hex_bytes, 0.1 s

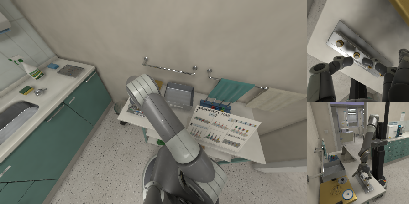R -146 837 519, 0 100 0, 95 0 32, 21, tips 0 -24 157, 30 117 163, 0 21 160, -30 117 163. Base. Camera 904, 0 82 57, 100 0 0

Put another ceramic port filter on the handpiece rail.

7DE8B4779800804835DB6800800800800800800800800800800800800800800800
